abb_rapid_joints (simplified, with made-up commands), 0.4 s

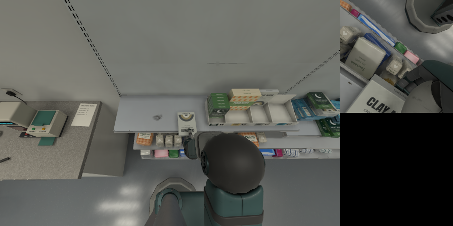R joints -93 46 125 -23 -171, 55 510 121, 5 93 -37, -11 -36 -93, 35, tips 15 22 124, 21 72 125, 4 72 125. Torso joints 938. Base. Head 90 62. Camera -60 238 890, 0 47 -88, 100 0 0
MoveAbsJ [-92.8,46.0,125.4,-23.0,-171.0], v10, fine, tool0;
g_MoveTo 35.3;
Set_thumb [15.2,21.7,124.0];
Set_index [21.0,71.8,125.3];
Set_middle [3.7,72.2,124.9];
Set_torso [937.5];
Set_base [0.0,0.0,0.0];
Set_head [89.9,62.0];

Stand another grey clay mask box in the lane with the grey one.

g_MoveTo 26.3;
Set_thumb [15.2,25.7,124.0];
Set_index [21.0,66.8,125.3];
Set_middle [3.7,68.2,124.8];
Set_head [89.8,61.9];
